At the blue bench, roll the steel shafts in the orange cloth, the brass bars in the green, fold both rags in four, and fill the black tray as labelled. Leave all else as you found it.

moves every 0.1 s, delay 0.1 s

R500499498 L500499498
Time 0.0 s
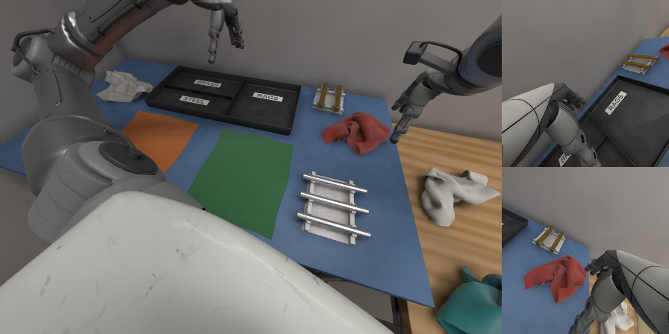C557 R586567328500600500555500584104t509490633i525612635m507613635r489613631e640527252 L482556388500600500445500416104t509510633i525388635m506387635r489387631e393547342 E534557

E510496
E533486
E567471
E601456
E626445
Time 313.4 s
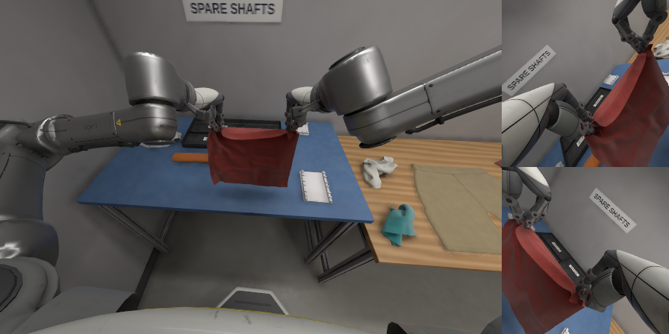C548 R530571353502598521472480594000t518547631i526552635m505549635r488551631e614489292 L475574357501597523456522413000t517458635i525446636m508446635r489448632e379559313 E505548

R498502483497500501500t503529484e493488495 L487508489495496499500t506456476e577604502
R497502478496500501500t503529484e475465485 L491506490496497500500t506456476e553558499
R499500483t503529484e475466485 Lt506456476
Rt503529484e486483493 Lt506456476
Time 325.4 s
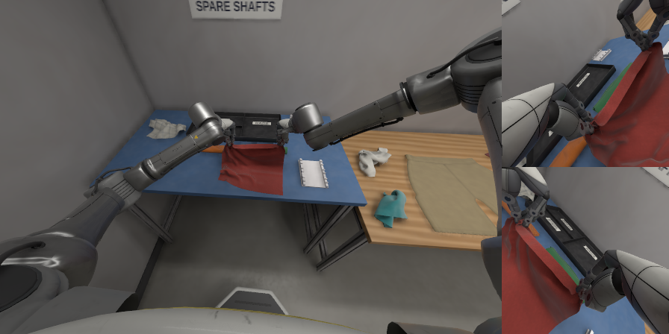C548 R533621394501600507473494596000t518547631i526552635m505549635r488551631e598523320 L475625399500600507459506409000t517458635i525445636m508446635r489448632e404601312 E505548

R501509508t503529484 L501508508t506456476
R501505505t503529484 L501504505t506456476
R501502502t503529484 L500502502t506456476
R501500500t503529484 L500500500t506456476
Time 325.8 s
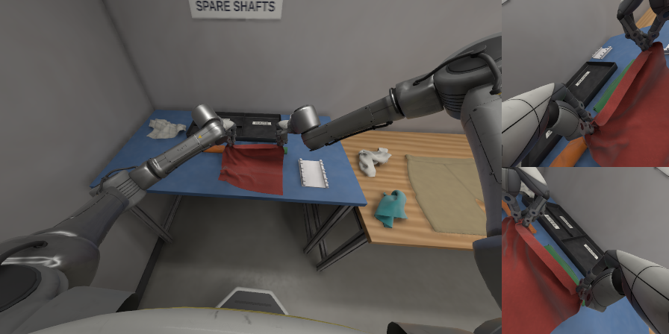C549 R533626399501600507473494596000t518547631i526552635m505549635r488551631e596527321 L476629403500600507459506409000t517458635i525445636m508446635r489448632e407602313 E505548

Rt503529484 Lt506456476
Rt503529484 Lt506456476
Rt503529484 Lt506456476
Rt503529484 Lt506456476
R501499500t503529484 L500498500t506456476
R501499502t503529484 L500497502t506456476
R501498504t503529484 L500496505t506456476
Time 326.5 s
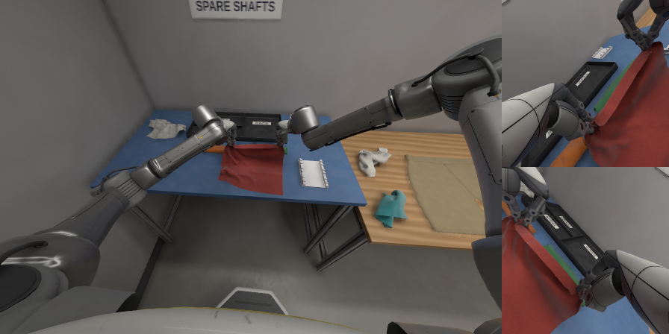C548 R534626399501600507473494596000t518547631i526552635m505549635r488551631e596527322 L476629404500600507459507409000t517458635i525445636m508446635r489448632e407602314 E505548

R501498506t503529484 L501495507t506456476
R501497509t503529484e490500504 L501493509t506456476
R501497511t503529484e488499504 L501492510t506456476
R501496511t503529484e488499504 L501492511t506456476
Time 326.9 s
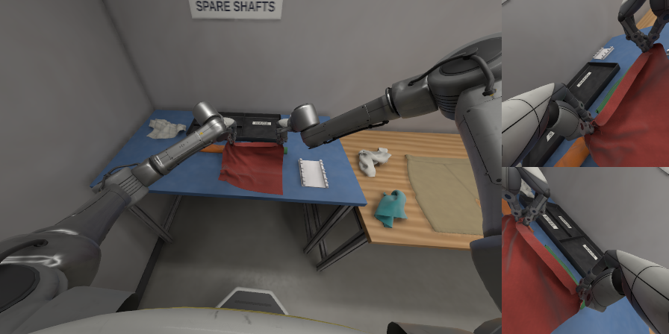C548 R534625403501600507473494596000t518547631i526552635m505549635r488551631e593527322 L476627407500600507459506409000t517458635i525445636m508446635r489448632e409599316 E505548

R502496511t503529484e489500504 L501493511t506456476
R502496511t503529484e491503504 L501492511t506456476
R502497510t503529484e492505504 L501492510t506456476
R501497509t503529484e493507504 L501493509t506456476
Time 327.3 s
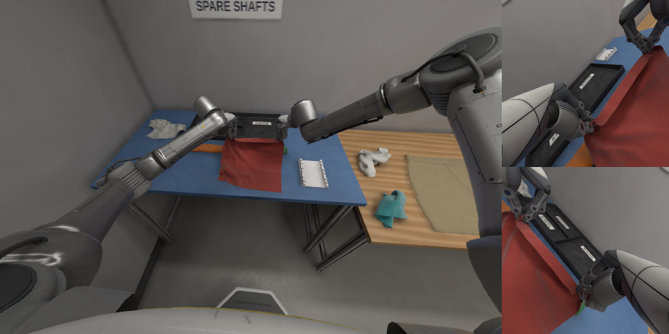C548 R534624408501600507473494596000t518547631i526552635m505549635r488551631e590527323 L476625412500600507459506409000t517458635i525445636m508446635r489448632e411596319 E505548

R501497507t503529484 L501493508t506456476
R501498504t503529484 L501495505t506456476
R501498502t503529484 L500497502t506456476
Rt503529484 L500498500t506456476
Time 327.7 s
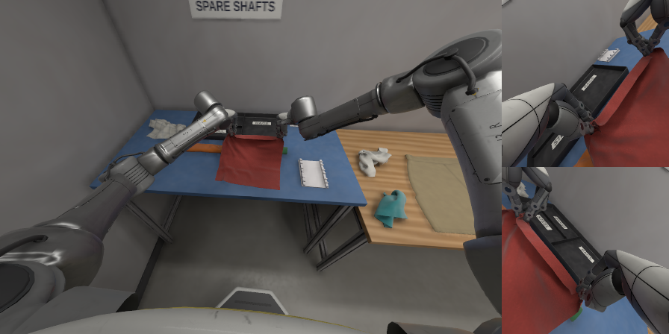C549 R534624411501600507473494596000t518547631i526552635m505549635r488551631e589527324 L477623415500600507459506409000t517458635i525445636m508446635r489448632e413595321 E505548

Rt503529484 Lt506456476
Rt503529484 Lt506456476
Rt503529484 Lt506456476
R500500498t503529484 Lt506456476
R500500497t503529484 L500500498t506456476
R499500495t503529484 L499501497t506456476
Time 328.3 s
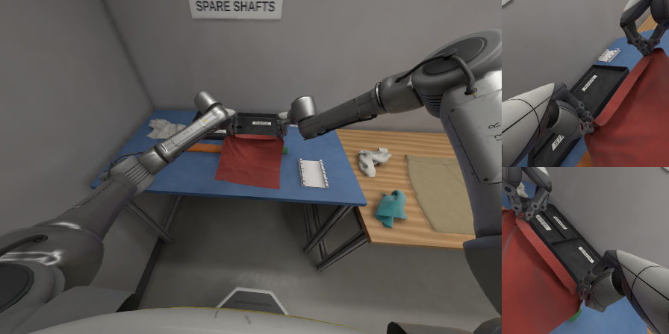C549 R534624411501600507473494596000t518547631i526552635m505549635r488551631e589528324 L477623416500600507459507409000t517458635i525445636m508446635r489448632e413595321 E505548

R499501492t503529484 L498503495500501500500t506456476
R498502488499500500500t503529484 L498504493t506456476
R497503485499501500500t503529484 L497506491499502500500t506456476
R496503484t503529484 L496508490t506456476
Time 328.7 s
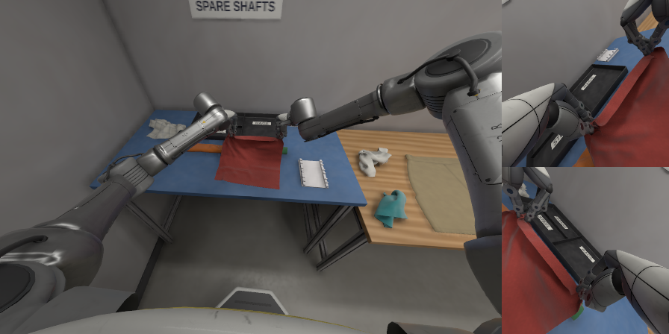C549 R534624409501600506473494596000t518547631i526552635m505549635r488551631e590528323 L476624414500600507458507409000t517458635i525445636m508446635r489448632e412596320 E505548

R496504482t503529484 L496509490499502500500t506456476
R496504481499500500500t503529484 L497508489499502500500t506456476
R496503481t503529484 L496507487499502501500t506456476
R496503481499501500500t503529484 L496506486t506456476
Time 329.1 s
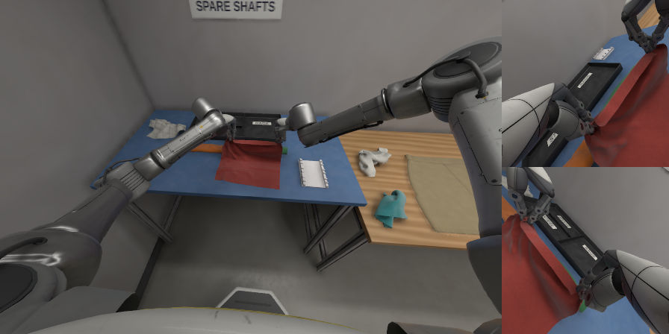C549 R532626402501600506474495596000t518547631i526552635m505549635r488551631e594529322 L475629410501600505455505411000t517458635i525445636m508446635r489448632e408598316 E505548

R496503480t503529484 L496505486500501500500t506456476
R496503480t503529484e503502499 L496504486t506456476
R496503481t503529484e503502499 L496503485t506456476
R496503481t503529484e503502499 L497504485t506456476
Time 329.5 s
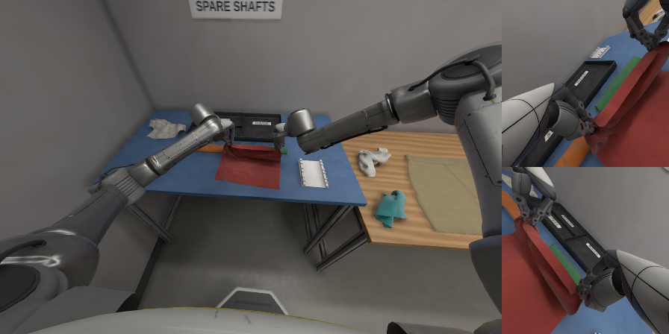C548 R530628395501600505475495597000t518547631i526552635m505549635r488551631e597530322 L473631405500600506454505411000t517458635i525445636m508446635r489448632e406600314 E505548

R497504481t503529484e504504499 L497504485t506456476
R497505482t503529484e503507500 L497505485t506456476
R497507483t503529484e503507500 L497506485t506456476
R497508483t503529484e503508500 L497507486t506456476
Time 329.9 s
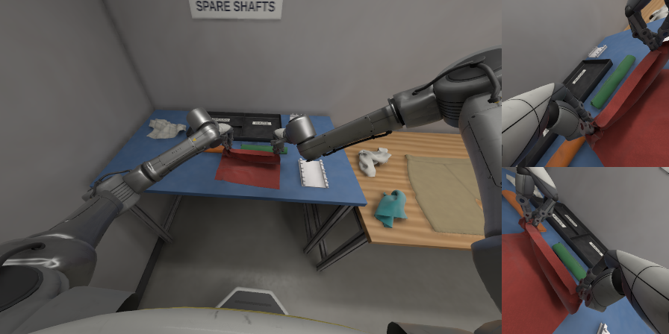C548 R529630387501600505475495597000t518547631i526552635m505549635r488551631e599532321 L472633399500600506454505411000t517458635i525445636m508446635r489448632e402604309 E505548

R498509483t503529484e503509500 L498508487t506456476
R498510484t503529484e501510501 L498508487t506456476
R497510484t503529484e501510501 L498509487t506456476
R497511484t503529484e501511501 L498509487t506456476
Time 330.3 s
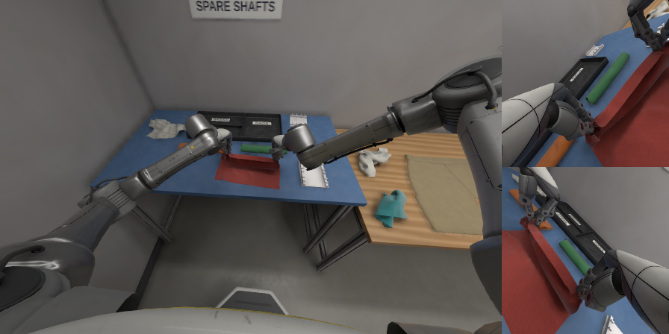C548 R528633382501600505475495597000t518547631i526552635m505549635r488551631e601534321 L471636395500600505454505411000t517458635i525445636m508446635r489448632e400606306 E505548

R498511486t503529484e501511501 L498509488t506456476
R498511487t503529484e501511501 L498509489t506456476
R499512488t503529484e501511501 L498509490t506456476
R499512488t503529484e500512501 L498510490t506456476
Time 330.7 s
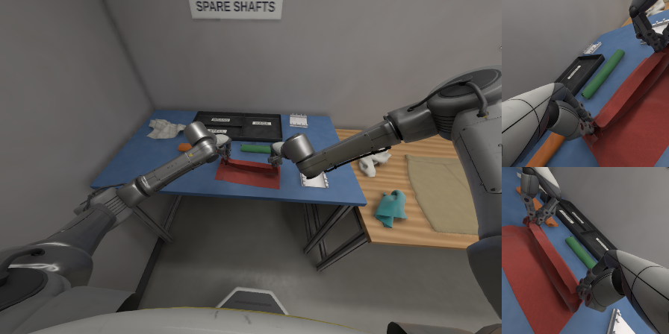C548 R527639376501600505475495597000t518547631i526552635m505549635r488551631e601540321 L470641390500600505454505411000t517458635i525445636m508446635r489448632e398610301 E505548

R499512489t503529484e500513501 L498510492t506456476
R499512490t503529484e500512501 L499511492t506456476
R499511492t503529484e501511501 L499509493t506456476
R500512492t503529484e501512501 L499509493t506456476
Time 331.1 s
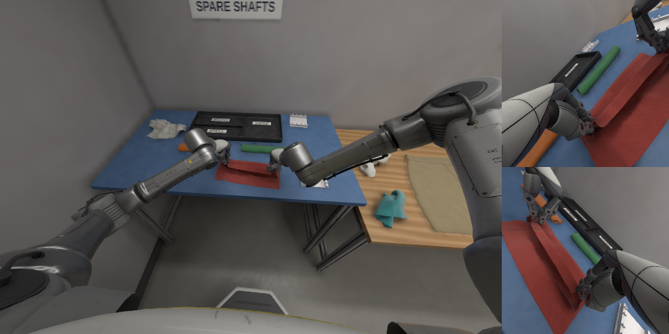C548 R526644372501600505475495597000t518547631i526552635m505549635r488551631e602544321 L470645387500600505454505411000t517458635i525445636m508446635r489448632e397612298 E505548

R500511493t503529484e500512501 L499508494t506456476
R500509495t503529484e499511501 L500507495t506456476
R500508496t503528484e498508501 L500505497t506456476
R501506496t503528484e499507501 L500504498t506456476
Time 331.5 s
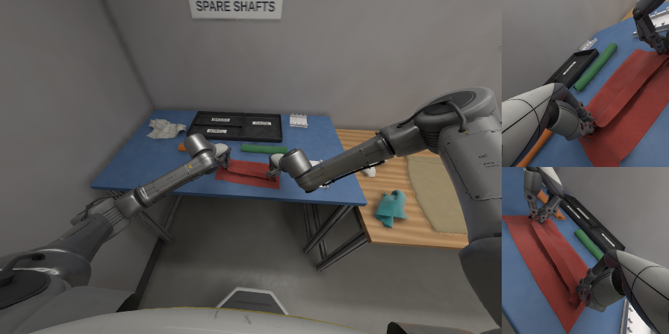C548 R526648370501600505475495597000t518547631i526552635m505549635r488551631e602547321 L469648385500600505454505411000t517458635i525445636m508446635r489448632e397613297 E505548

R501504496t503529484e499505501 L500503498t506456476
R500501498t503529484e498502501 L500501498t506456476
R500500499t503528484 Lt506456476
Rt503528484 Lt506456476
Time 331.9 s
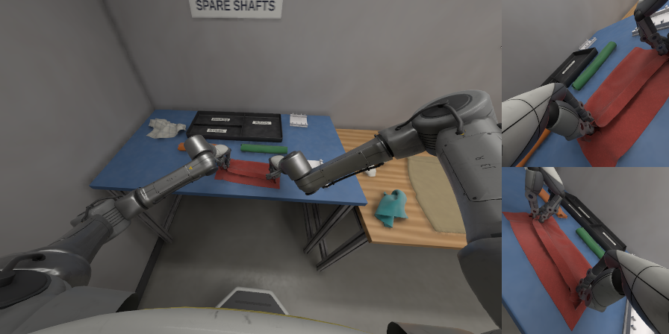C548 R526650369501600505475495597000t518547631i526552635m505549635r488551631e602549321 L469650384500600505454505411000t517458635i525445636m508446635r489448632e397614296 E505548

Rt503529484 Lt506456476
Rt503529484 Lt506456476
Rt503529484 Lt506456476
R501499498499500500500t503529484 L500499499499500500500t506456476
R501498498497500501500t503529484 L500498499497500501500t506456476
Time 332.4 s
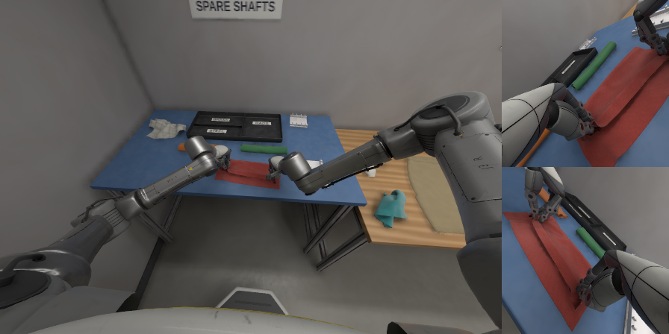C548 R526650369501600504475496597000t518547631i526552635m505549635r488551631e602549321 L469650384501600505454504411000t517458635i525445636m508446635r489448632e397614296 E505548

R501497499494500501500t503528484 L500497499494500501500t506456476
R501496500492500501500t503528484 L500496499492500501500t506456476
R500495500490500501500t503528484 L500495499491500502500t506456476
R500495499489500501500t503529484 L500494499490500502500t506456476
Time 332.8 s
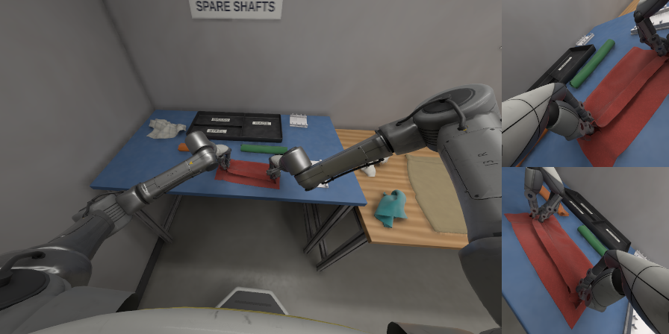C548 R526649369500600496475504597000t518547631i526552635m505549635r488551631e601546322 L469649384500600496454496411000t517458635i525445636m508446635r489448632e397612299 E505548

R500494499489500502500t503528485 L500494498489500502500t506456476
R501495497490500502500t503528485e487480504 L500495497489500501500t506456476
R500496495491500501500t503528485 L500496495490500501500t506456476
R500497493492500501500t503528484 L499497492492500501500t506456476
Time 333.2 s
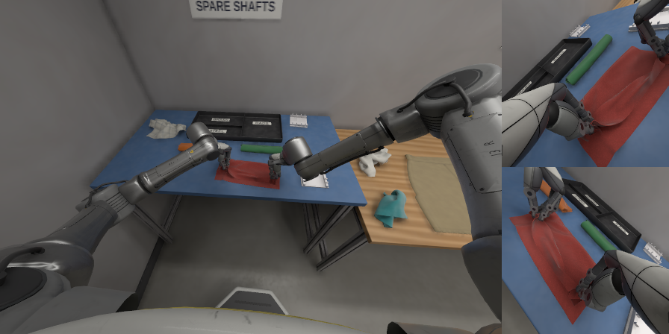C548 R526648368497598481474518595000t518547631i526552635m505543631r488551631e597538323 L469648383497598481454482413000t517458635i525445636m508446635r489448632e399607305 E505548

R499498492493500501500t503528484 L499498489493500501500t506456476
R500499491494500501500t503528484 L499498489494500501500t506457476
R500499491495500500500t503528484 L500499490495500501500t506457476
R500500492496500500500t503528484 L499500491496500501500t506456476
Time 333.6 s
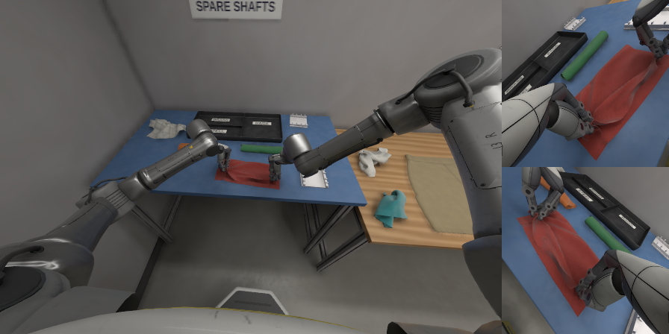C548 R526648364496595470474528593000t518547631i526552635m505543631r488551631e593532324 L468647378496596471455472415000t517458635i525445636m508446635r489448632e399605307 E505548

R500501494499500500500t503528484 L499501493t506456476
R500503496502500500500t503528484 L500502495501500500500t506457476
R500504498504500499500t503528484 L500504498504500499500t506457476
R501505500506500499500t503528484 L501504500507500499500t506457476
